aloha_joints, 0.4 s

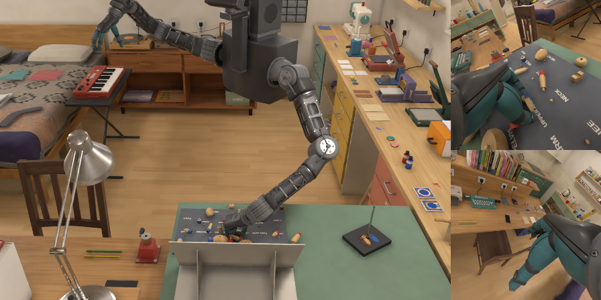R joints 107 79 -67 103 -93 95 -157, 478 -435 610, 0 0 -100, 100 0 0, 96, tips 15 -12 123, 21 106 124, 4 106 125, -13 107 122. L joints 14 48 -29 76 93 -62 -59, 455 334 23, -22 -14 -97, -55 83 0, 27, tips 15 -17 124, 15 -73 125, 6 -43 74, -10 -40 66. Torso joints 760. Base. Camera 1362 1228 1186, -59 -62 -52, -72 69 0
[0.243, 0.842, -0.511, 1.330, 1.622, -1.089, -1.034, 0.28, 0.015, -0.017, 0.124, 0.015, -0.073, 0.125, 0.006, -0.043, 0.074, -0.010, -0.040, 0.066, 1.869, 1.373, -1.161, 1.798, -1.620, 1.653, -2.732, 1.00, 0.015, -0.012, 0.123, 0.021, 0.106, 0.124, 0.004, 0.106, 0.125, -0.013, 0.107, 0.122, 0.760, 0.000, 0.000, 0.000]

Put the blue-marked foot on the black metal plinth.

[0.240, 0.853, -0.506, 1.349, 1.625, -1.092, -1.021, 0.11, 0.015, -0.025, 0.123, 0.016, -0.066, 0.124, 0.006, -0.044, 0.069, -0.010, -0.040, 0.061, 1.869, 1.373, -1.161, 1.798, -1.620, 1.653, -2.732, 1.00, 0.015, -0.012, 0.123, 0.021, 0.106, 0.124, 0.004, 0.106, 0.125, -0.013, 0.107, 0.122, 0.760, 0.000, 0.000, 0.000]
